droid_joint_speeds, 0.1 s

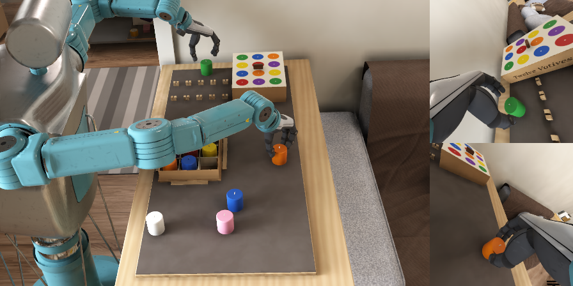R joints 106 -1 -107 43 108 -45 -4, 679 40 59, 0 0 -100, 71 71 0, 38, tips 15 21 124, 24 73 126, 7 74 126. L joints 111 97 -97 115 61 -69 53, 456 523 87, 0 0 -100, -87 -50 0, 56, tips 14 -11 124, 24 -82 125, 7 -82 125. Torso joints 226. Base. Camera 600 -1106 997, -6 78 -62, 100 3 -6

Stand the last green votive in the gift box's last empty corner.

[0.01, 0.01, -0.01, 0.03, -0.01, 0.01, 0.02, 0.79, 0.005, 0.020, -0.004, 0.000, -0.011, 0.001, 0.000, 0.000, 0.000, 0.00, 0.01, 0.00, 0.01, 0.00, 0.00, 0.00, 0.42, 0.000, 0.000, 0.000, 0.000, 0.000, 0.000, 0.000, 0.000, 0.000, 0.000, 0.000, 0.000, 0.00]
